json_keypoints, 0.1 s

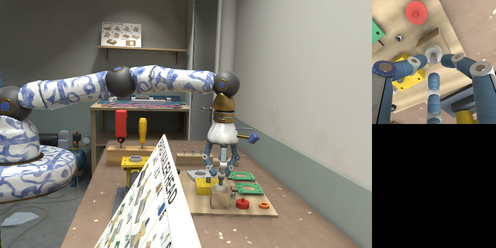R 676 -174 109, 0 0 -100, -93 -36 0, 24, tips 0 -20 147, 17 10 147, -17 10 147. Base. Camera 455 -981 400, 14 97 -18, 99 -14 3
{"arm": {"points": [676.4, -174.0, 228.9, 696.5, -166.1, 108.8, 655.7, -181.6, 108.9], "thumb": [0.0, -19.6, 146.7], "index": [17.1, 9.9, 146.8], "middle": [-17.4, 9.9, 146.7]}, "base": [0.0, 0.0, 0.000]}

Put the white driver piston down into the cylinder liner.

{"arm": {"points": [677.2, -174.3, 214.9, 697.4, -166.5, 94.8, 656.4, -182.1, 94.9], "thumb": [0.0, -19.7, 147.0], "index": [17.5, 10.0, 146.9], "middle": [-17.3, 10.0, 146.7]}, "base": [0.1, 0.0, 0.000]}
